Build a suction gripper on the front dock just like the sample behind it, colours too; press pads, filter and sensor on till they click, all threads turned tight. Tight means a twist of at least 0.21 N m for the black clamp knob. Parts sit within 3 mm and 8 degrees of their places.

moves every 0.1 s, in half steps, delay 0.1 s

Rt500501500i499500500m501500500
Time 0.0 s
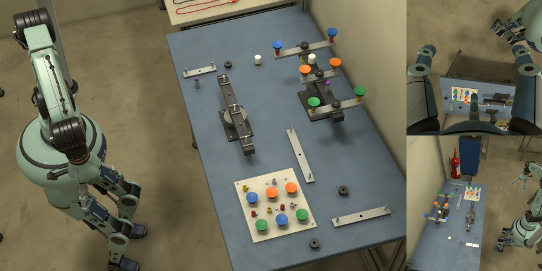C551 R388814462501600500513500599142t500418647i571541647m429541647e358729539

R504492505t500512500i490494500m510494500
R511480512
R527478529t500510499i491495499m509495499
R543482549t500507499i491495499m509495499
R556490564t500506500i490495500m510495500
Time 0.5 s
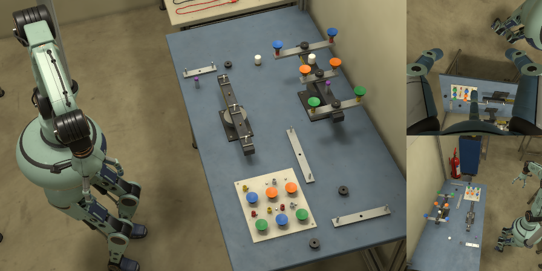C551 R392811466500600500513500599122t500431647i560534647m441534647e358728542

R565496573t500506500i490494500m510494500
R569500575t500506500i489494500m511494500
R569502575t500507500i490494500m510494500
R563508569t500508500i490494500m510494500
R550516556t500508500i490494500m510494500
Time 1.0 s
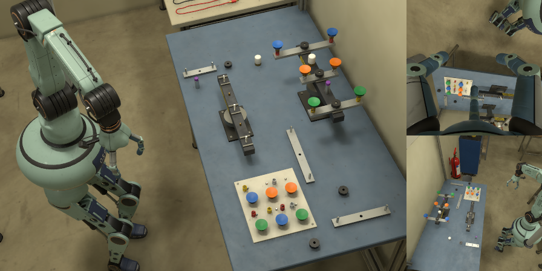C551 R410810486500600500513500599091t500441646i544526647m456526647e356727550

R533520538t500509500i491495500m509495500
R517518518t500509500i496497500m504497500
R506512506t500511500i497498500m503498500
Rt500501500i498499500m502499500
Rt500508499i486492497m514492497
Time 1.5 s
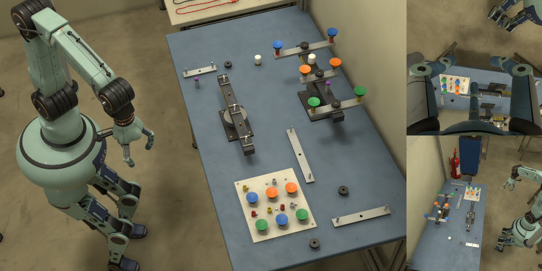C551 R416814493500600500513500599068t500456647i535520647m465520647e357727550

Rt500505500i499500500m501500500
Rt500505500i502501500m498501500
hold
Rt500501500
hold
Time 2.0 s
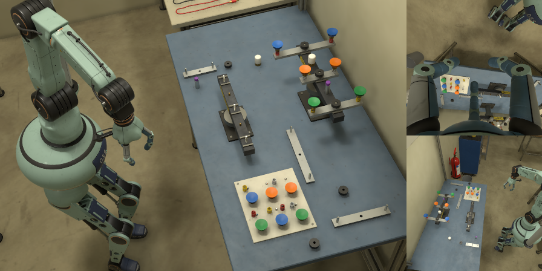C551 R416814493500600501513499599062t500461646i533519646m467519646e357727550

hold
B501499501
B505496503
B511491506
B517487509
B522483513
B527479515
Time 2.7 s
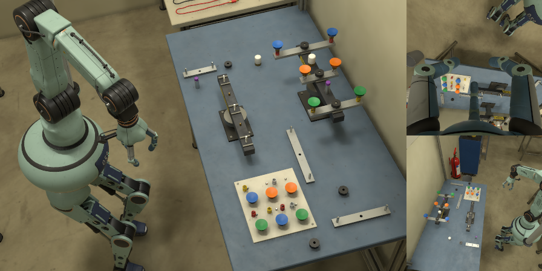C551 R420814490501600500512500599062t500461646i534519646m466519646e360727547

B531476518
B535473520
B538470522
B541468523
B545466525
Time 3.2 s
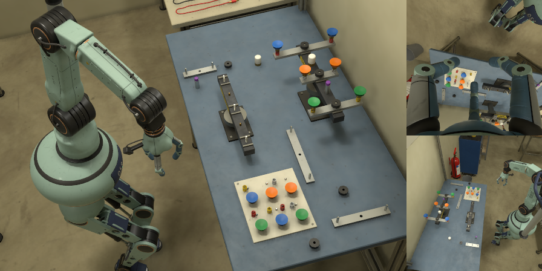C551 R441814480500600500505500600062t500461646i534519646m466519646e377727532

B547465526
B547464527
B548464528
B547464527
B547464527
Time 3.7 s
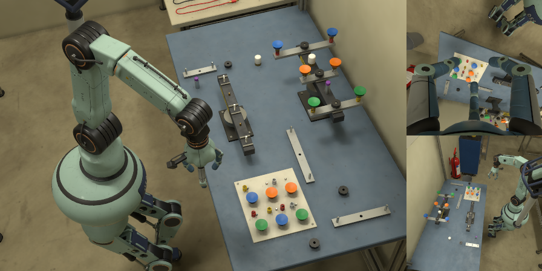C551 R471814468500600501495499600062t500461646i534519646m466519646e402727514

B546465526
B544466525
B541468523
B538471522
B535474520
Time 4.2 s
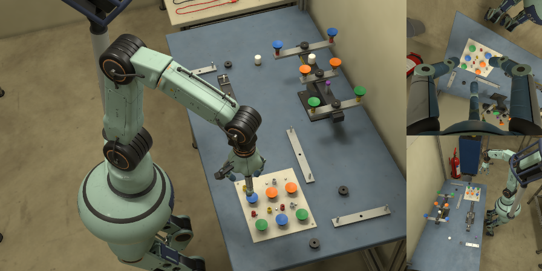C551 R501815459500600501485499599062t500461646i534519646m466519646e428727498

B530477517
B525480514
B519485512
B514489509
B510493505
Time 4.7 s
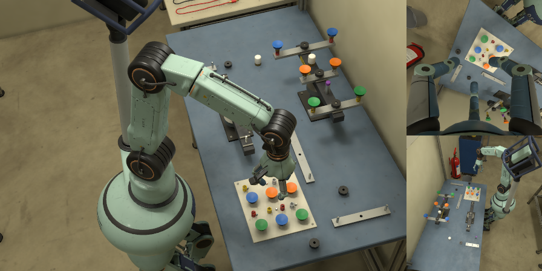C551 R521815455500600501479499598062t500461646i534519646m466519646e446727489

B504497502
hold
hold
hold
hold
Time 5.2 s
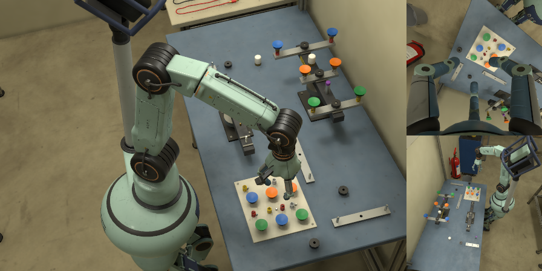C551 R523814455500600501478499598062t500461646i534519646m466519646e448727488

hold
hold
hold
R520500506
R546500513
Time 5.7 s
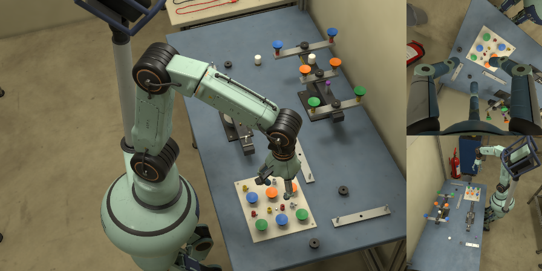C551 R524814455500600501478499598062t500461646i534519646m466519646e448727488

R572504518
R592508523
R606514527
R615520531
R619530533
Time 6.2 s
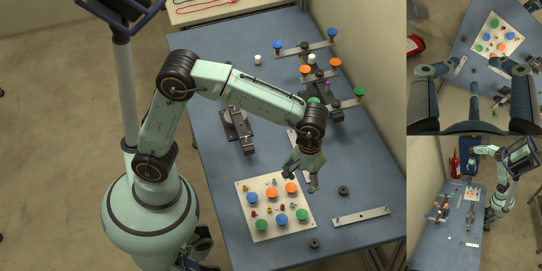C551 R544816460499600500478500598062t500461646i534519646m466519646e465732484

R617540532
R610554528
R606568527
R594580524
R583594522
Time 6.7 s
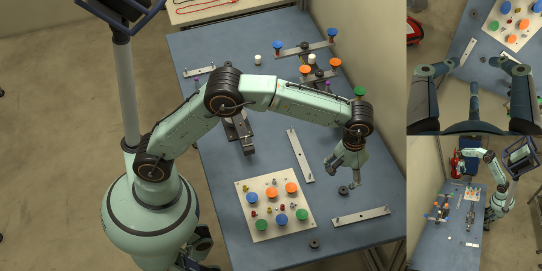C551 R575828469499600500478499598062t500461646i534519646m466519646e492748482

R567606517499502497500
R552614515
R538620510
R526622505
R513608501
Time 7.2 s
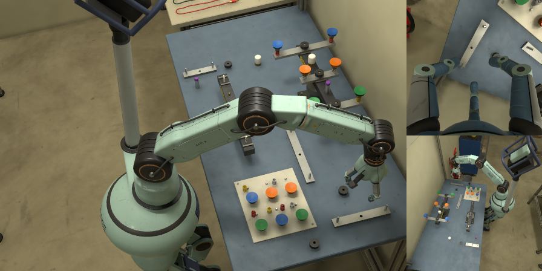C551 R592856473499600500479500598062t500461646i534519646m466519646e510769482

R506590502
R502558501
R500532500
R498514499
hold
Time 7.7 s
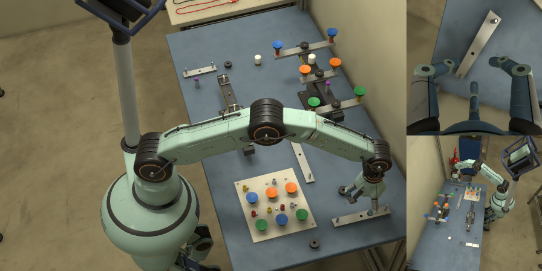C551 R594876474500600500479500598062t500461646i534519646m466519646e516779482

hold
hold
hold
R498510499
R496522500
R494534498
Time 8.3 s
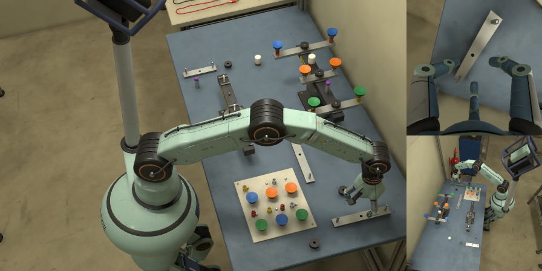C551 R594878473500600500479500598062t500461646i534519646m466519646e516779482

R495540497503500499500
R497544498
R498542499
R500534500
R500528500
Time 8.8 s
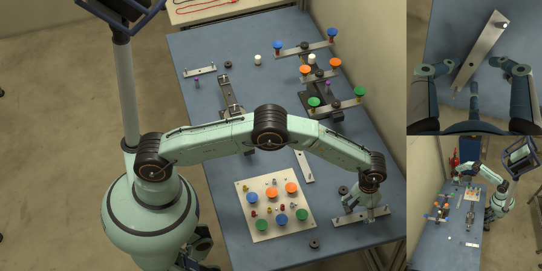C551 R593889473500600501479499598062t500461646i534519646m466519646e518784481

R500518500
R500510500
hold
hold
hold
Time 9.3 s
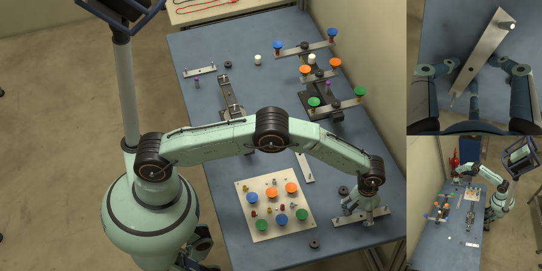C551 R593893473500600501479499598062t500461646i534519646m466519646e519786481

Rt500516501i491495500m509495500
hold
Rt500517500
Rt500512498i496498500
Rt500518496i495496500m505496500
Rt500522494i493493500m506493500
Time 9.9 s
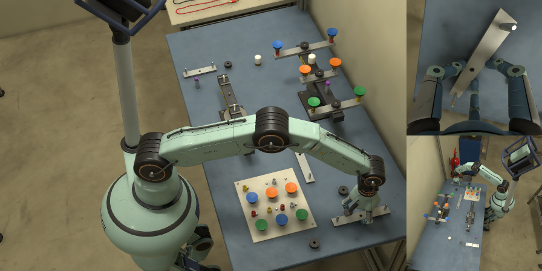C551 R593893473500600501479499598043t500475648i527517647m473517647e519786481

Rt500524491i492489499m508489499
Rt500525488i491484497m509484497
Rt500524486i490479493m510480494
Rt500522487i492478493m509478493
hold
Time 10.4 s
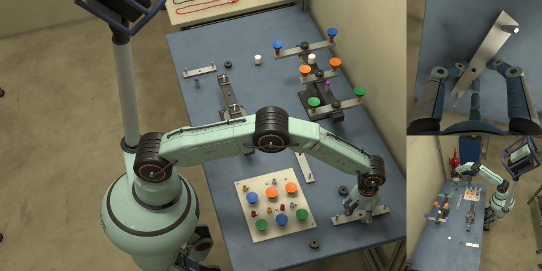C551 R593892473500600501479499598040t500479649i525519649m475519649e519786481

hold
R500484500
R499464502
R492440509
R479426518
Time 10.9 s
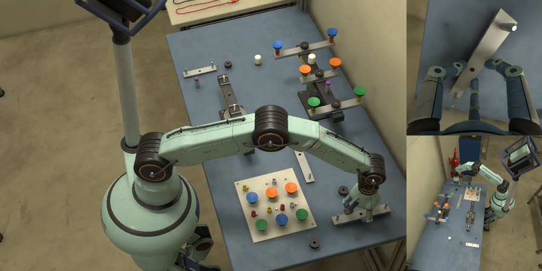C551 R593889473500600501479499598040t500476648i525516648m475516648e518784481

R464422530
R450426541
R439436551499498502500
R432446554
R427456558
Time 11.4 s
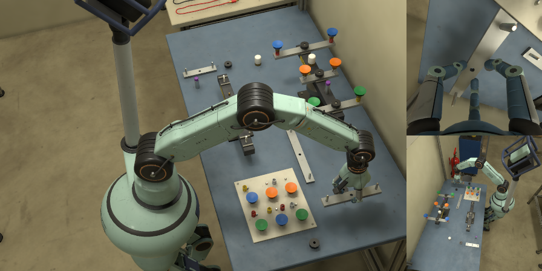C551 R582870482501600501478499598040t500476648i525516648m475516648e507764486

R425464561
R424472563
R421474564
R421478564
R421482564
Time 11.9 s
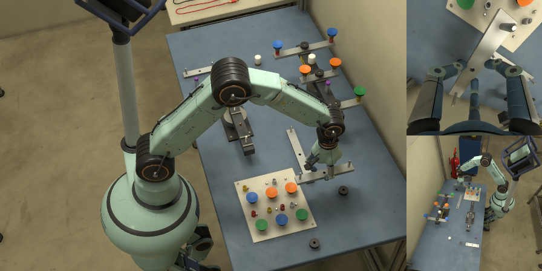C551 R561861499501600500478500598040t500476648i525516648m475516648e491748494

R420486565
R420488565499500502500
R420490565
R420490565
R421492564
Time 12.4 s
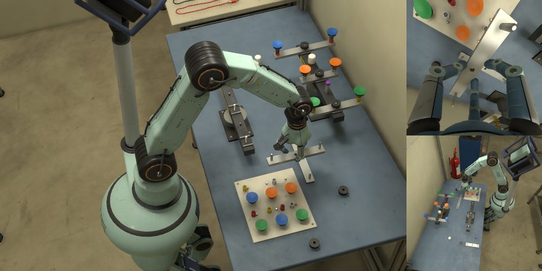C551 R539858516500600500478500598040t500476648i525516648m475516648e477738500

R420494565
R420496565
R419496567502498501500
R420498565
R424502563
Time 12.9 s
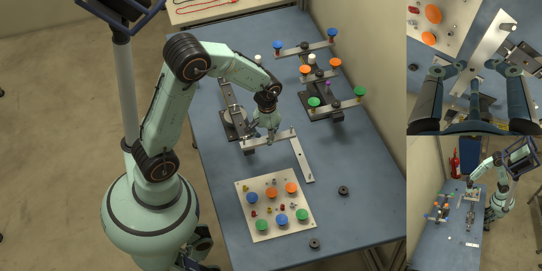C551 R517857533500600499478501598040t500476648i525516648m475516648e465733503

R439514551
R457524537
R478524519
R494518506
R500510500
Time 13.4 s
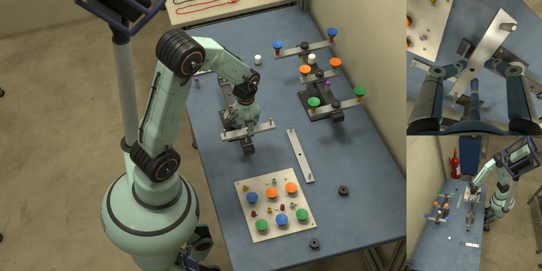C551 R503861545500600500478500597040t500476648i525516648m475516648e462733507

hold
hold
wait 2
R498500499
R496500495
R496500495
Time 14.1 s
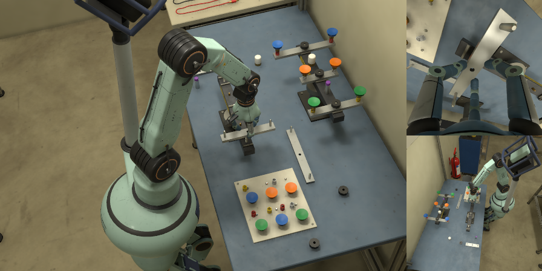C551 R503862545500600500478500597040t500476648i525516648m475516648e463733508

R496500495
R494500494
R494500494503500499500
R496502495
R497506498500500500500
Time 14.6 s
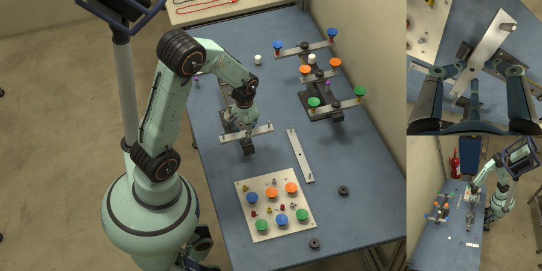C551 R501863543500600501477499597040t500476648i525516648m475516648e462733506

R500508500
R500510500
R500508500
R500508500
R500508500
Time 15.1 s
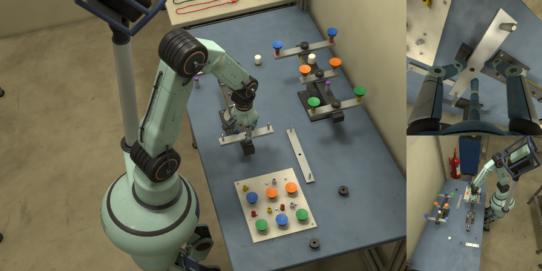C551 R501865543500600501477499597040t500476648i525516648m475516648e463733508

R500508500
R500508500
R500510500
R500508500
R500508500
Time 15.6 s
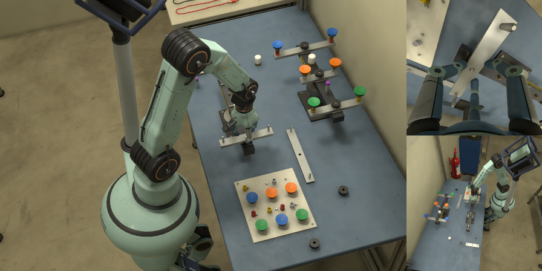C551 R501868543500600501477499597040t500476648i525516648m475516648e465734509

R500508500
R500508500
R500506500
hold
hold
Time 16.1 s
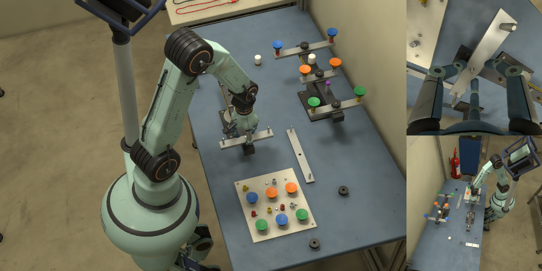C551 R501870543500600501478499597040t500476648i525516648m475516648e467735510

hold
R500500500t500503499i500499499m500499499
Rt500501500i499500500m501500500
Rt500498500i502501500m498501500
Rt500497499i504501500m496501500
Rt500488498i509503499m491504499
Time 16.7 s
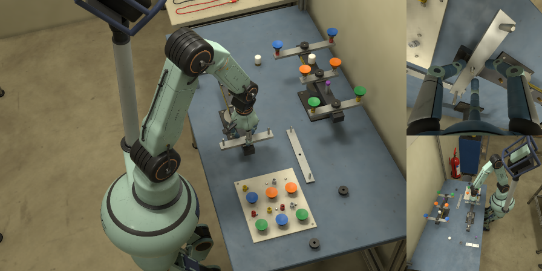C551 R501870543500600501477499597043t500474649i526517648m474517648e467735511

Rt500485498i511505499m491504499
Rt500489499i505502499m495502499
R500498500t500496500
hold
R500496500t500501500
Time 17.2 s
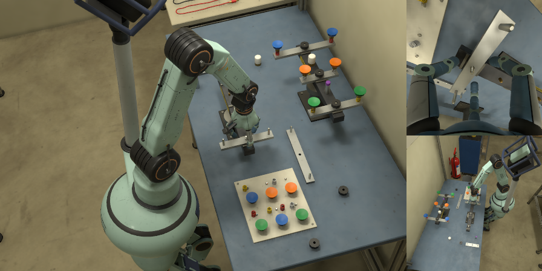C551 R501870543500600501477499597064t500460647i535520647m466520647e467735510

R500480500
R504458498500498500500
R527446484500488500500
R555444466500476500500
R585460450499468502500
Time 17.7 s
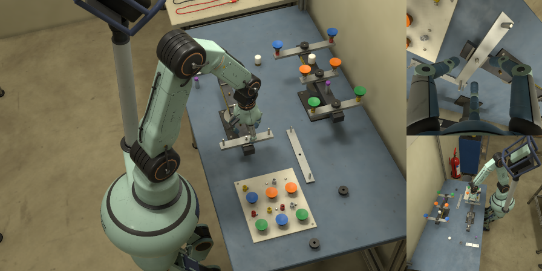C551 R505861541500600501471499596063t500461647i534520647m466520647e462733506

R605478436497466501500
R614494433498464499500
R612500432498464499500
R614504430498464499500
R614506430498462499500
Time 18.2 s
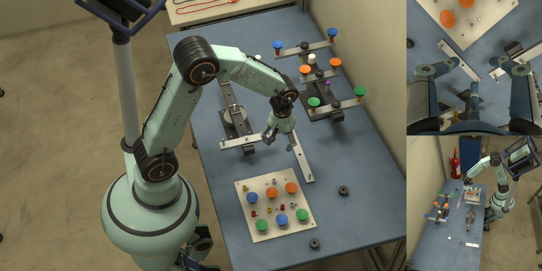C551 R533856524499600501442498581063t500461647i534520647m466520647e472736502

R612510432498462499500
R612516432499464497500
R612524432499464497500
R610532435498464499500
R605548439498464499500
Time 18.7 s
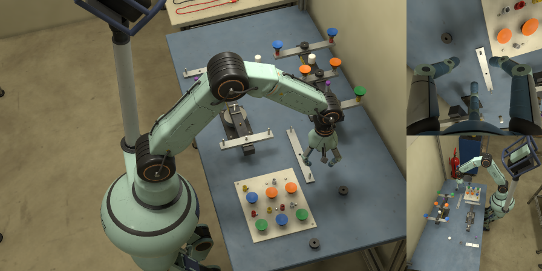C551 R564860506499600501417498556063t500461647i534520647m466520647e491748497

R592564445499464497500
R563574462499470497500
R535578479499476497500
R514558493499486497500
R504534500499494497500
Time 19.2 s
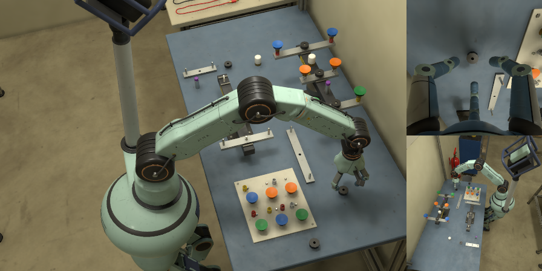C551 R582877495498600501405498531063t500461647i534520647m466520647e509767493

R499516502
hold
hold
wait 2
R502506501t500505500i496497500m504497500
R501514503
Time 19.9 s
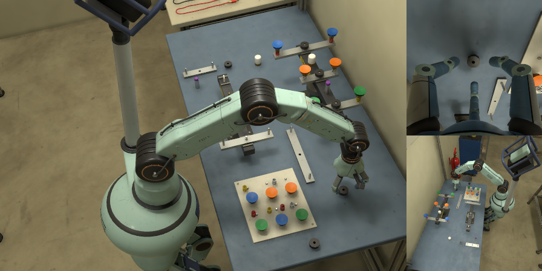C551 R582880495499600501405499530063t500461647i534520647m466520647e511769493

R502520504i496497500m504497500
R502524504498500499500t500506498i492496498m507496498
R501526503t500501500i498500500m501500500
R501524503
R502524501i502501501
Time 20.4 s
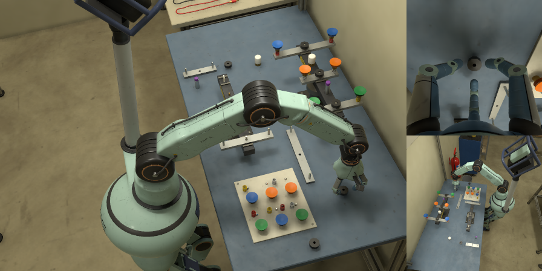C551 R582885496500600500405500530047t500468646i527516646m473516646e512772493

R500524500
R500520500i501500500
R500516500
R500510500
R498506499
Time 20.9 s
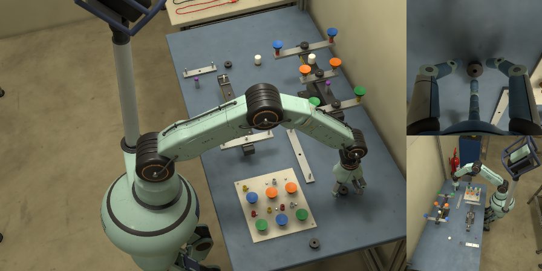C551 R583891496500600500405500530052t500466647i529517647m471517647e514776494

R500504500
R500502500
hold
hold
Rt500505500i496497500m504497500
hold
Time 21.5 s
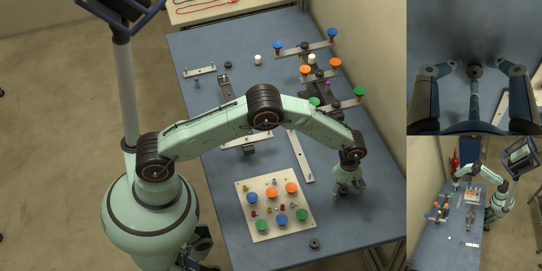C551 R583892496500600500405500530052t500466647i529517647m471517647e515776494

Rt500505500i496498500m504497500
Rt500505500i495498500m505498500
Rt500505500i496498500m505498500
Rt500505500i496498500m505498500
Rt500505500i496497500m504497500
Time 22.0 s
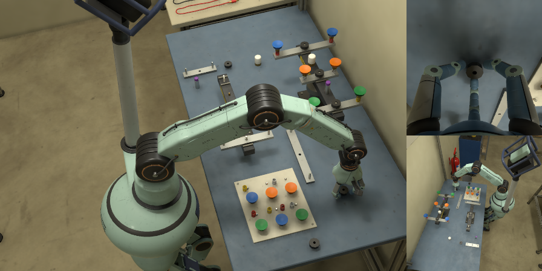C551 R583892496500600500405500530037t500474647i523514647m477514647e515776494

Rt500505500i496497500m504497500
Rt500505500i496497500m504497500
Rt500504498i495497498m505497498
Rt500512494i485492492m515491492
Rt500519490i476486485m524486485
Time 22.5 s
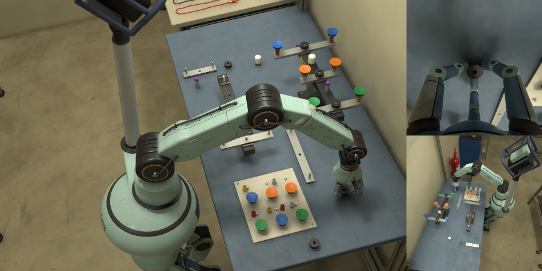C551 R583892496500600500405500530028t500479647i520511647m480511647e515776494

R500490500500498500500t500521489i474485483m526485483
R499470502500496500500
R495446508500492500500
R486424517500486500500i474487484
R474416533500480500500
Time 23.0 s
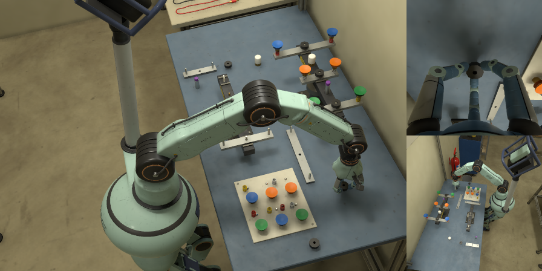C551 R582883497500600500403500526025t500480646i519510646m482510646e512772494

R458416551502476501500
R443426563502474501500
R430438572499474502500
R421452575499474502500
R415462576501474503500
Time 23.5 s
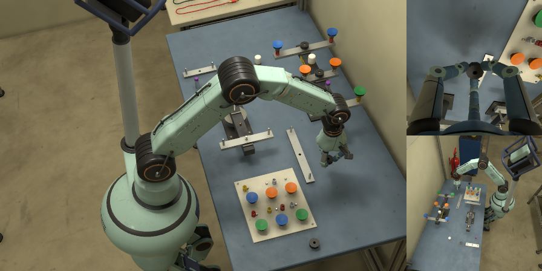C551 R567864513501600500400501503025t500481646i519510646m482510646e498755500

R410470570502476501500
R404476564502476501500
R400482560501474503500
R398486556501474503500
R394490551502474501500
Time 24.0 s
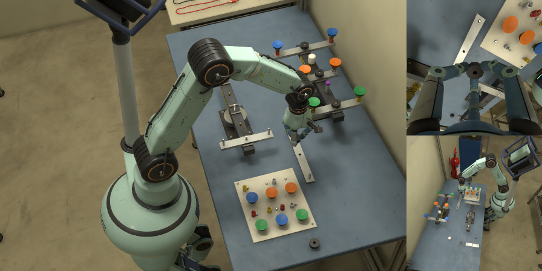C551 R541857531501600500402501479025t500481646i519510646m482510646e480741505

R389494543502476501500
R385496535501476503500
R386496529501474503500
R399506523501476503500
R419518515501480503500
